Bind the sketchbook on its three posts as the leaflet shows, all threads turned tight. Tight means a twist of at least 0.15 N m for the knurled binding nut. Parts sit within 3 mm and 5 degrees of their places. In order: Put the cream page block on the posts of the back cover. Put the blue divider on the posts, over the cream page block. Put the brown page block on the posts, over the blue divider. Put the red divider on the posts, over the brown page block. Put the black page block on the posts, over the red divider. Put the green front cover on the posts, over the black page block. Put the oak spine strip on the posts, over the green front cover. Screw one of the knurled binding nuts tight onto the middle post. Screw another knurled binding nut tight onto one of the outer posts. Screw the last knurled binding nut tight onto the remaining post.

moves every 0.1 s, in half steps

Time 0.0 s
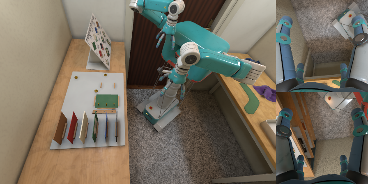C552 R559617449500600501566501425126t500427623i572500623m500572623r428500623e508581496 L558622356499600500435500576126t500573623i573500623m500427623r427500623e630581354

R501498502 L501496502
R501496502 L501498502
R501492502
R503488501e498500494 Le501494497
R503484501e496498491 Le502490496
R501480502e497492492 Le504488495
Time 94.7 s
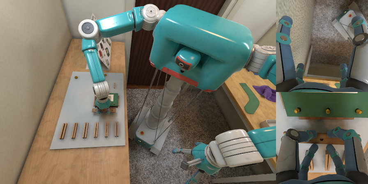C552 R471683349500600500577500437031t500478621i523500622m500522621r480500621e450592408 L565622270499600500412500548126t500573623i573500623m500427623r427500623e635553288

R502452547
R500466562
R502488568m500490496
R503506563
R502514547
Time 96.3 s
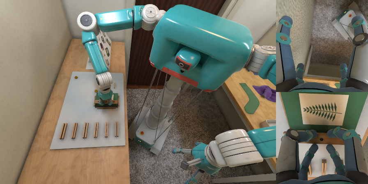C552 R472680363499600503579503438031t500478621i523500622m500522621r480500621e447588418 L565622270499600500412500548126t500573623i573500623m500427623r427500623e635553288

R503506493
R500506500
R501508502
R501506502
R501502502
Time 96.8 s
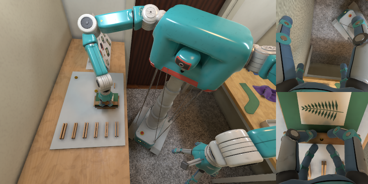C552 R472682363499600502579503438031t500478621i523500622m500522621r480500621e448590417 L565622270499600500412500548126t500573623i573500623m500427623r427500623e635553288

R501500502
hold
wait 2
R501498502
R501502502
R501506502
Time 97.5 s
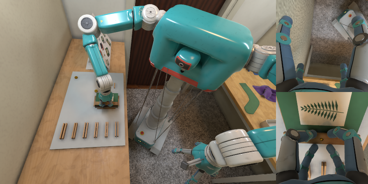C552 R472683363499600502579503438031t500478621i523500622m500522621r480500621e448590417 L565622270499600500412500548126t500573623i573500623m500427623r427500623e635553288

R499506503
R501504502
R501504502
Rt500502499i493500497m500494498r504500498
Rt500497501i501500500m500502501r497500501
Rt500493502i506500502m500507502r491500503
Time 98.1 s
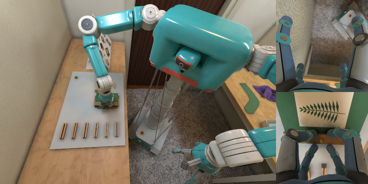C552 R472685363499600502578503438031t500478621i523500622m500522621r480500621e448591416 L565622270499600500412500548126t500573623i573500623m500427623r427500623e635553288

Rt500492502i507500502m500508502r490500503
Ri507500502m500508502
Rt500498500i503500500m500504500r497500500
Ri501500500m500501500
R500496500
R500494500
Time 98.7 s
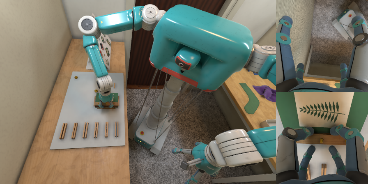C552 R472685363499600503579503438046t500470623i530500623m500530623r471500623e448591416 L565622270499600500412500548126t500573623i573500623m500427623r427500623e635553288

R501490502
R501482502
R497474507500498500500t500503500i496500500m500496500r504500500e495478503
R486464519500490500500t500504500i495500500m500495500
R474458534500482500500t500504500i495500500r504500500
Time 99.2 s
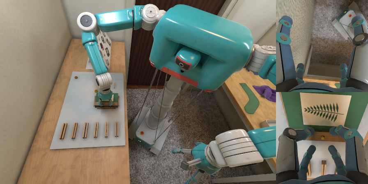C552 R471680364499600502581503441041t500473623i527500623m500527623r473500623e447587418 L565622270499600500412500548126t500573623i573500623m500427623r427500623e635553288

R458464552500474500500t500501500i498500500m500499500r501500500
R447476569499468498500t500504499i493500498m500494498r507500498
R439494579499466498500t500502500i499500500m500498500r502500500
R438508580499466498500t500503499i495500498m500495498r505500498
R442522572499468498500t500500501i502500501m500501501r499500501
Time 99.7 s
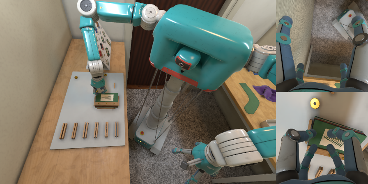C552 R457676382499600501594501465033t500477622i522500622m500523622r477500622e445577436 L565622270499600500412500548126t500573623i573500623m500427623r427500623e635553288

R450530559497470499500t500502499i495500499m500496499r504500499
R467528541500476500500t500498501i502500501m500502501r498500501
R481520525500484500500t500499501
R493510512500492500500t500499501
hold
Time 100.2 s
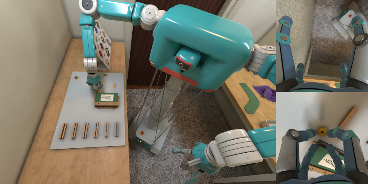C552 R449682392500600500599500483034t500476623i523500623m500523623r477500623e445577442 L565622270499600500412500548126t500573623i573500623m500427623r427500623e635553288

hold
hold
hold
R503504501
R503514501
R501524502
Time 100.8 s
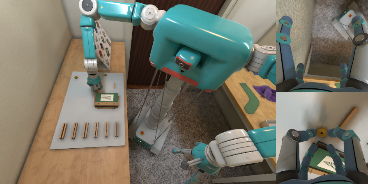C552 R449684392500600500599500484034t500476623i523500623m500523623r477500623e445578441 L565622270499600500412500548126t500573623i573500623m500427623r427500623e635553288

R501530502
R504528502
R501522502t500502500i499500500m500498500r502500500
R501514502t500504499i495500499m500496499r504500499
R501506502t500504500i497500500m500498500r502500500
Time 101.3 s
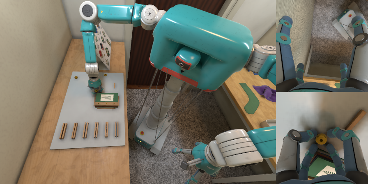C552 R449691392500600500599500483030t500478623i521500623m500521622r479500622e446583439 L565622270499600500412500548126t500573623i573500623m500427623r427500623e635553288

Rt500505500i496500500m500496500r504500500
Ri496500501m500497501r503500501
Rt500505500i496500500m500496500
Rt500505500i495500500m500496500r504500500
Rt500505500i495500500m500495500r505500500
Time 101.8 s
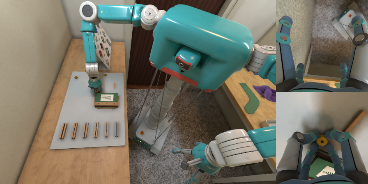C552 R449691392500600500599500483020t500484624i517500623m500518623r482500623e446583439 L565622270499600500412500548126t500573623i573500623m500427623r427500623e635553288

Rt500500499i495500500m500500501r505500500
Rt500503499i497500499m500497499r503500499
Rt500507496i491500495m500491495r509500495
Rt500512495i485500492m500485492r514500492
Rt500512494i483500490m500483491r516500491
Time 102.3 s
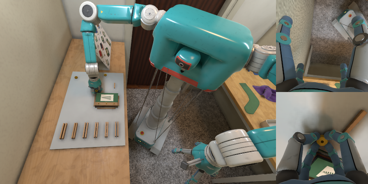C552 R449691392500600500599500483018t500486623i515500623m500517623r484500623e446583439 L565622270499600500412500548126t500573623i573500623m500427623r427500623e635553288

R501490502
R501480502500496500500
R502464496500486500500
R508454490500474500500
R519452478500450500500e497470492
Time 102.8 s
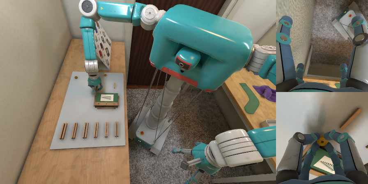C552 R451684390500600500600500498017t500486623i515500623m500516623r484500623e445579440 L565622270499600500412500548126t500573623i573500623m500427623r427500623e635553288

R528456470500426500500
R537464454500410500500
R546474446500404500500
R551484440500400500500
R552492437500398500500
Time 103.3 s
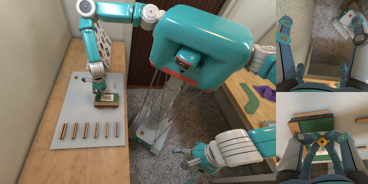C552 R462677376500600500566500575017t500486623i515500623m500516623r484500623e445577431 L565622270499600500412500548126t500573623i573500623m500427623r427500623e635553288

R550498441501398502500e505514432
R546502446501400502500e508510432
R538504456500406500500e508508444
R528506467500418500500e509510456
R518504481500438500500e506504472
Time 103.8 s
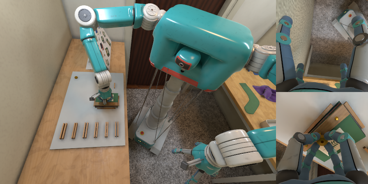C552 R471679364500600500493500600017t500486623i515500623m500516623r484500623e446580415 L565623270499600500412500548126t500573623i573500623m500427623r427500623e635553288

R511502491500460500500
R505500497500482500500
hold
hold
R499502503500494500500
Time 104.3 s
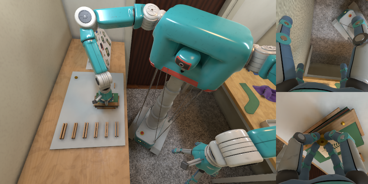C552 R472679363500600500474500597017t500486623i515500623m500516623r484500623e447580413 L565622270499600500412500548126t500573623i573500623m500427623r427500623e635553288

R499506503500488500500
R499510503500488500500
R498510501498492501500
R500508500
R501506502500498500500
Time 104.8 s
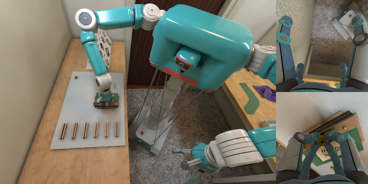C552 R472682363500600500467500594017t500486623i515500623m500516623r484500623e447582412 L565622270499600500412500548126t500573623i573500623m500427623r427500623e635553288

R501504502
R501502502
hold
hold
R501500502500548500500
R501500502499596498500
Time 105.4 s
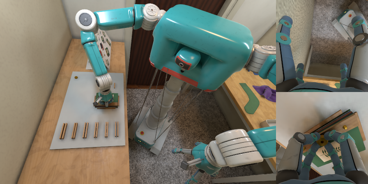C552 R472683363500600500479500598017t500486623i515500623m500516623r484500622e447583412 L565622270499600500412500548126t500573623i573500623m500427623r427500623e635553288

R502498503499614498500
R502498503500616500500
R502500503500616500500
R502500503499616498500e499510510
R502500503499614498500
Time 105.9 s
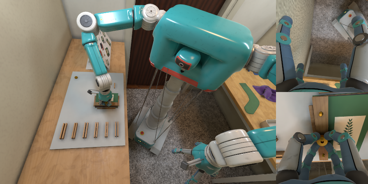C552 R472683363500600500576500565017t500486623i515500623m500516623r484500622e447587416 L565622270499600500412500548126t500573623i573500623m500427623r427500623e635553288

R504500502500614500500
R504500502500616500500
R504498502499616498500
R504500502499616498500
R503500501499614498500
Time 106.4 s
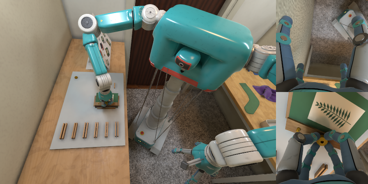C552 R472683363500600500594500465017t500486623i515500623m500516623r484500622e448591419 L565622270499600500412500548126t500573623i573500623m500427623r427500623e635553288

R503500501500614500500
R503500501500616500500e503514508
R503500501497616499500
R501500502497614499500
R501500502499614498500
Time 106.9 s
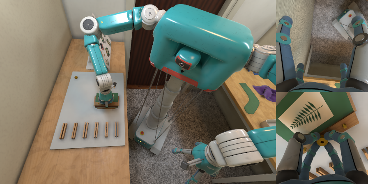C552 R472683363500600499514499401017t500486623i515500622m500516623r484500622e448596423 L565622270499600500412500548126t500573623i573500623m500427623r427500623e635553288

R500500500500616500500
R500500500500616500500e504518507
R499500503499616498500i485500492
R499500503499616498500
R499500503500616500500
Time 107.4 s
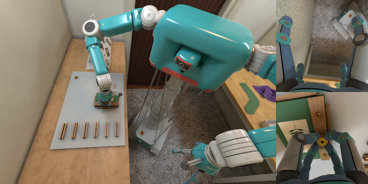C552 R472683363501600500420500441017t500486623i515500623m500516623r484500622e450601426 L565622270499600500412500548126t500573623i573500623m500427623r427500623e635553288

R499500503500614500500
R499500503500614500500e507518510
R501500504500616500500
R501500504500616500500t500509496i488500494m501488494r511500495
R501500504500616500500t500503498i496500498m500496498r504500498
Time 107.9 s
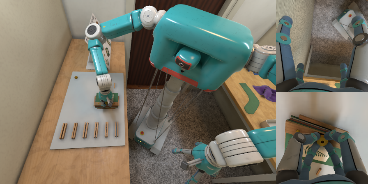C552 R472683363500600499409501542017t500486623i515500623m500516623r485500622e452607429 L565622270499600500412500548126t500573623i573500623m500427623r427500623e635553288

R501500504500608500500t500499500i501500500m500501500r499500500e509522511
R501500504500568500500t500498500i502500500m500502500r498500500
R501500504t500497500i503500500m500503500r497500500
Rt500497500i503500500m500504500r496500500
Rt500497500m500502500r498500500
